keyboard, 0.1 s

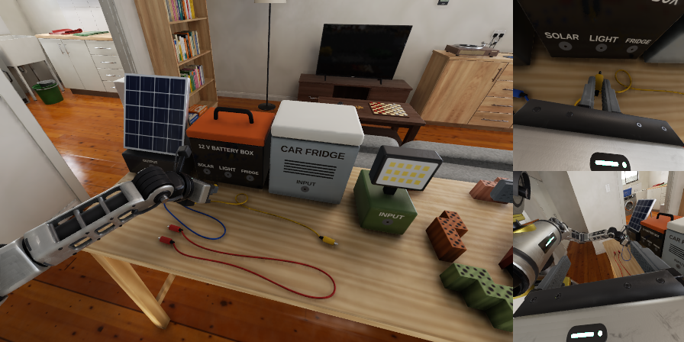R 220 137 87, -94 7 35, 35 5 94, 110. L -133 427 453, 35 66 66, 89 0 -46, 13. Base. Camera 491, 0 62 78, 100 0 0

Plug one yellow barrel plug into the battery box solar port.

L> a15 w5 q4 x13
